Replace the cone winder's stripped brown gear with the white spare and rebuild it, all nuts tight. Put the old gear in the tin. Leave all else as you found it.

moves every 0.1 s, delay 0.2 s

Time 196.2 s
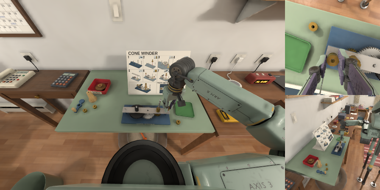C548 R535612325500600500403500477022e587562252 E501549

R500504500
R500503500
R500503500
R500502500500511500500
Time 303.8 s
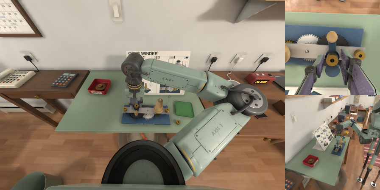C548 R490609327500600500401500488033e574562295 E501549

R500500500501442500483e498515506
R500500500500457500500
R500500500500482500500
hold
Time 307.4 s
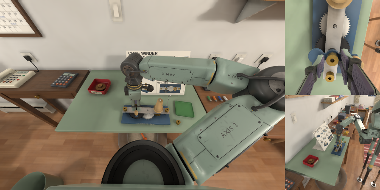C548 R490609327500600500510500401033e572542288 E501549

R500501501500441500500e504531513
R500500500500441500500
R500500500500441500500
R500500500500440499500
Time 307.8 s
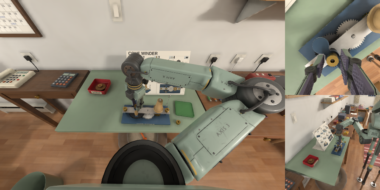C548 R490609327499600500580501441033e574553292 E501549

R499500500500441499500e500513507
R499500500500442500500e500506503
R500500499500441500500e500498499
R500500500500441500500e500500500
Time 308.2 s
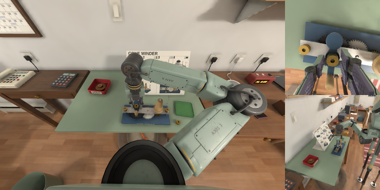C549 R490609327500600500597500524033e574562296 E501549

R500500500500442500500e501499499
R500500500500442500500e500500500
R501500500500441500500e499497499
R500500500500440500500e500501500
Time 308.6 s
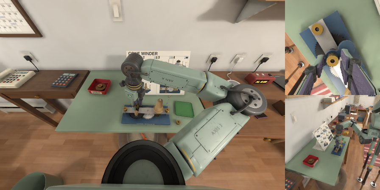C549 R490609327500600500543500590033e574562296 E501549

R500500500500441500500e501499499
R500500500500441500500e500500500
R500500500500441500500e500499500
R500500500500442500500e500502501
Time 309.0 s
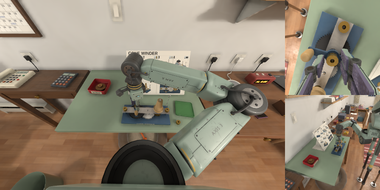C548 R490609327500600500457500590033e574562295 E501549

R500500500500441500500e501499499
R500500500500442500500e500500500
R500500500500441500500e499504502
R500500500500442500500e500500500
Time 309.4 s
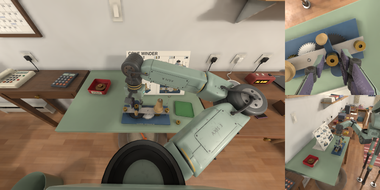C548 R490609327500600500403500524033e574562295 E501549

R500500500500441500500
R500500500500440500500
R500501500500445500483
R500501500501466500500
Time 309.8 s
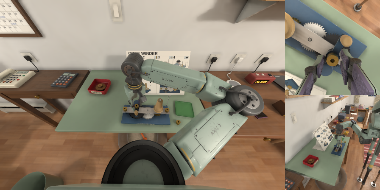C548 R490609327500600500419500441033e574564296 E501549

R500500500
R500500500500499499500
Re500495500
hold
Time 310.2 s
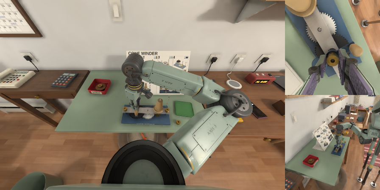C548 R490609327500600500450500414023e573570298 E501549

R500500500500500500493
hold
hold
R500500500500523501500
R500500500500547501500
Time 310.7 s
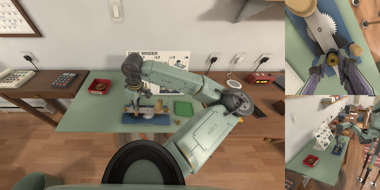C548 R490609327500600500450500414022e573569298 E501549

R500500500500556500500
R499500500500557500500
R499500500500555500500e500474491
R499500500500554500500
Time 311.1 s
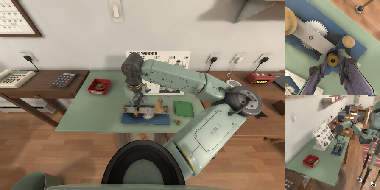C548 R490609327500600500412500453022e574563296 E501549

R499500500500549500500
R499500500500540500500
R499500500500537500500
R499500500500538500500
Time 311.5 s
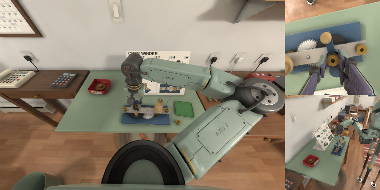C548 R490609327500600500405500530022e574553292 E501549

R499500500500537500500e500493497
R499500500500536500500e501501500
R499500501500536500500
R499500501500537500500e500498500
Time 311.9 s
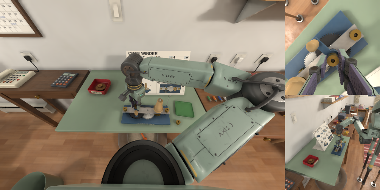C548 R490609327500600500435500576022e573547290 E501549

R500500501500537500500e501504502
R500500501500537500500e501501500
R500500501500537500500e501504501
R500500501500537500500e501501500
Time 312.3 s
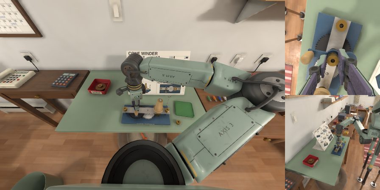C548 R490609327500600500484500599022e573547290 E501549

R500500501500537500500e499494498
R500500501501538500500e500502501
R500500501500537500500
R500500501500537500500e499495498
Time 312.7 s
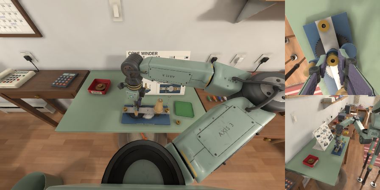C548 R490609327500600500539500592022e573546290 E501549

R500500501501537500500e501502500
R500500501501538500500e500501500
R500500501500537500500e500501501
R500500501500537500500e500503502
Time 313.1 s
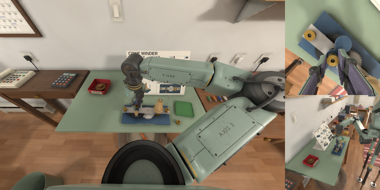C548 R490609327500600500582500557022e573547290 E501549

R501500500500537500500
R500500500500494500500e500500500
R500500500500479500504
hold
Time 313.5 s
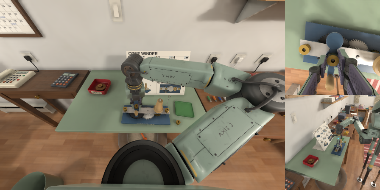C548 R490610327499600500600501507023e573547289 E501549

hold
hold
R500500500500500500490
hold
R500500500500501500500
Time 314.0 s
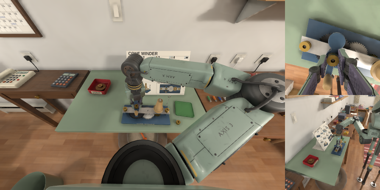C548 R490609327499600500597501525022e573548290 E501549

R500500500500505500500
R500500500500510500500
R500500500500513500500
R500500500500513500500e500501500
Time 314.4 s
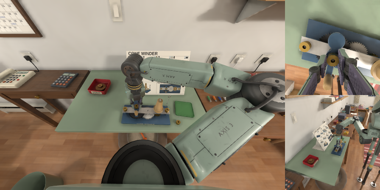C548 R490609327499600500598501522022e573547290 E501549

R500500500500508500500
hold
hold
R500500500500501500511
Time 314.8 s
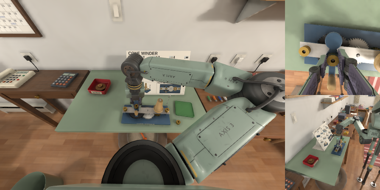C549 R490609327499600500600501507022e573547289 E501549

hold
hold
hold
hold
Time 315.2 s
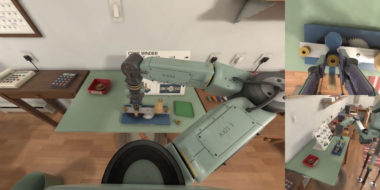C548 R490609327499600500600501506028e573547290 E501549

hold
R501488500
R502475500500499500500
R506465499500495500500
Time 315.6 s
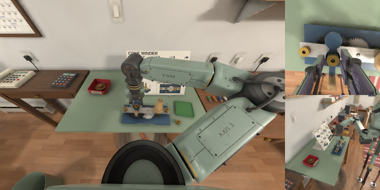C548 R490609327499600500600501506033e573547289 E501549

R511460499500491500500e504496490
R520462498500486500500e508503487
R528467497499480499500e512510485
R537475495499474499500e514510476
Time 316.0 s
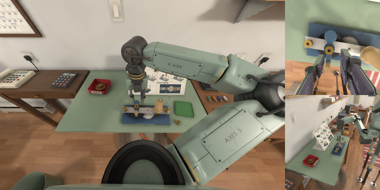C548 R494593326499600501599501515033e574544286 E501549

R542482494499470500500e516508467
R545490493500467500500e515504459
R544498492500466499500e512501456
R544505491500466499500e509500454
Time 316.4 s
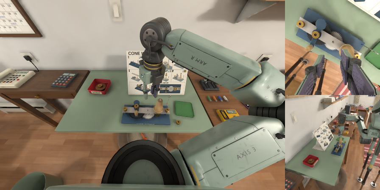C548 R510583324499600500585501552033e579548275 E501549

R543510490500466499500e507500452
R542516489500466499500e504501453
R540521489500467499500e502504456
R539527489500468499500e502510459
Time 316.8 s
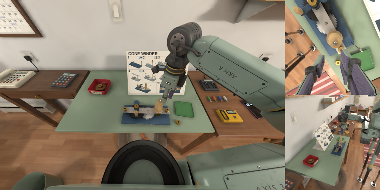C548 R528586320500600500549500587033e584549255 E501549

R535532489500470500500e502517466
R530539490500473500500e501518471
R526545491500476499500e500516474
R519548493500482499500e502522481
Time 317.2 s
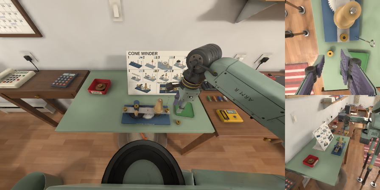C548 R544599315499600500505500600033e585553238 E501549

R513547496500488499500e503525490
R506537498
R501525499501498500500
R500512500
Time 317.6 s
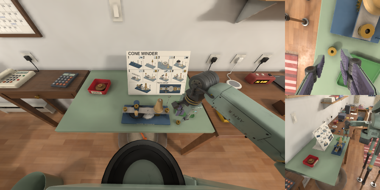C548 R552619312500600500482500598033e586563229 E501549

hold
R500500500
hold
R500501500
R500508499
R499514499
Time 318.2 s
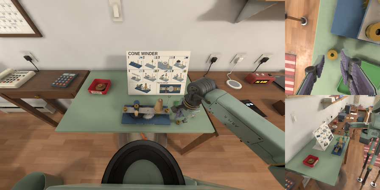C548 R552624312500600500481500598033e586567228 E501549

R499515500
R500512500
R500507500
hold
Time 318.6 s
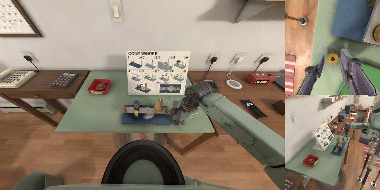C548 R552629312500600500481500598033e586569228 E501549

hold
R500500500499500500484
hold
hold
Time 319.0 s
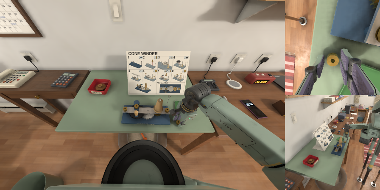C548 R552630312500600500481500598033e586570228 E501549

hold
hold
hold
R501500500500500500493
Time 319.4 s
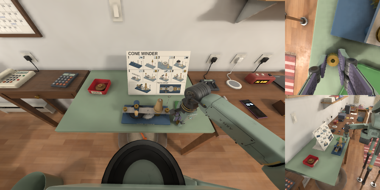C548 R552630312500600499481500598023e587570229 E501549

R501500500500500500504
R500500500
hold
hold
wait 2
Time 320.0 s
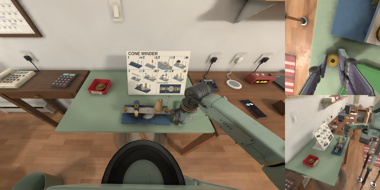C548 R552630312500600499481501598022e586570229 E501549

R500488500
R499474501501498500500
R496459502500493500500
R492451503499488500500
R487450506500480500500
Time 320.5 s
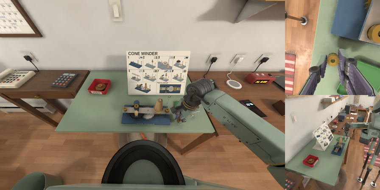C548 R552623312500600500479500598022e586567228 E501549

R484453507500473500500
R480458508499467500500e496471520
R478464510499464500500e496473523
R476468511500460500500e499487528
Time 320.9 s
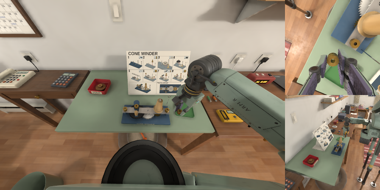C548 R546602315500600500448500586022e586559234 E501549

R476473511500459501500e497486526
R475479511499457501500e496486528
R473482512500456500500e498495534
R474488512500457500500e500506538
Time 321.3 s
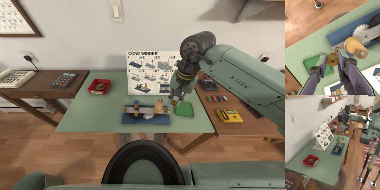C549 R536588319500600500409500542022e584549244 E501549

R476492511500459500500e499507535
R480498509500467500500e496497522
R485502506500475500500e496493512
R492507503500487500500e499499505
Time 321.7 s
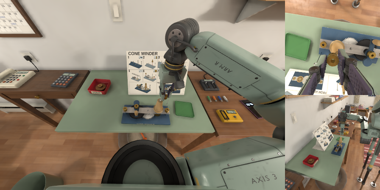C549 R525584324500600500402500480022e584549260 E501549

R497510501500495501500e501505502
R500507500
hold
R500500500
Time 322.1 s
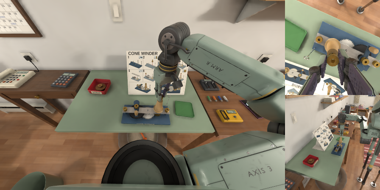C549 R522587325500600500407500463022e583548263 E501549

hold
hold
R500502500
R501504500
R501504500
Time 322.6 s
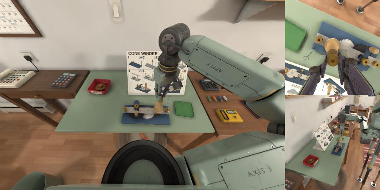C548 R522587325500600500407500463022e583549263 E501549

R500503500
R500503500
R500503500500503500500
R500502500500520500500
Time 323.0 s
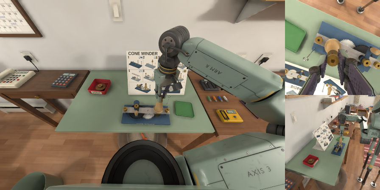C548 R522589325500600500407500463022e583550263 E501549

R500501500500538500500
R500501499500546500500
R499501499500548500500
R499501500501548500500e494483490
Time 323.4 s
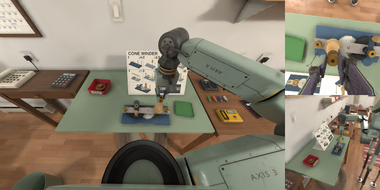C548 R522590325500600500400500500022e582546261 E501549

R500501500501548500500e497493495
R500502500500548500500e499497498
R500502500500547500500e499499500
R499501500500547500500e500500501
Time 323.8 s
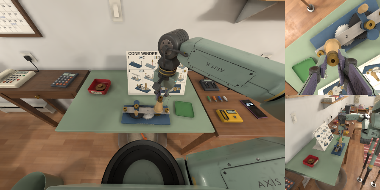C548 R522590325500600500425500566022e580539257 E501549

R499500500500547500500e500499500
R499501500500547500500e500500500
R500502500501547500500e500501500
R500502500501548500500e501502500
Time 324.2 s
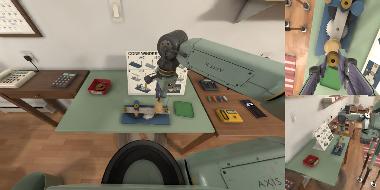C548 R522591325500600500486500599022e580538257 E501549

R500502500500548500500e500500500
R500501501500547500500e500499500
R500501501500548500500e500499500
R500501501500549500500e500500500
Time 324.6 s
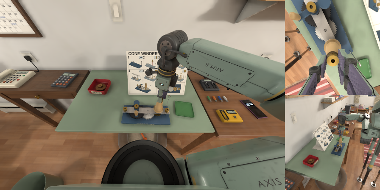C548 R522591325500600500555500584022e580538257 E501549

R500501500500548500500e500500499
R500501500501547500500e500500499
R500501500500548500500e500500500
R500501501500547500500e499499500
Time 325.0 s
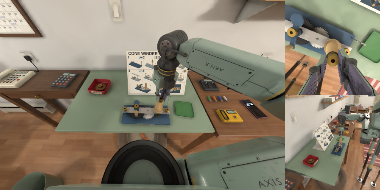C548 R522591325500600500596500526022e579538257 E501549

R500501501500547500500e499499500
R500500500500500500500e500500500
hold
hold
